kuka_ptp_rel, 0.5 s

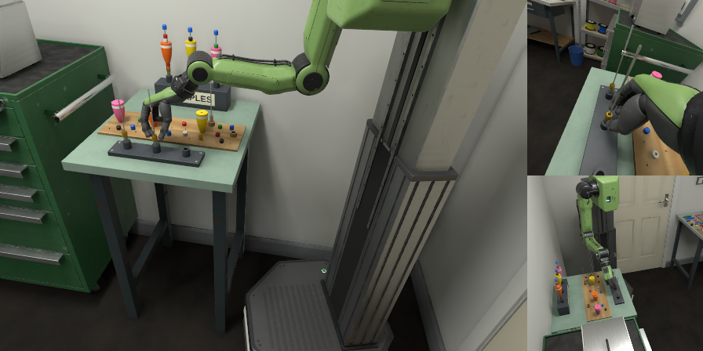R joints 0 6 98 -58 36, 512 -190 59, 15 26 -95, 88 -48 1, 19, tips 15 30 125, 24 64 126, 6 64 125, -10 40 65. Torso joints 852. Base. Camera 360 676 548, -14 -80 -59, -99 13 7

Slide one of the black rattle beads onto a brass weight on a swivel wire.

PTP_REL {A1 12.55, A2 3.65, A3 -12.28, A4 -4.90, A5 -12.97}
GRIP(16.9)
SET_index({index_x 0.0, index_y -2.5, index_z 0.0})
SET_middle({middle_x 0.0, middle_y -1.1, middle_z 0.0})
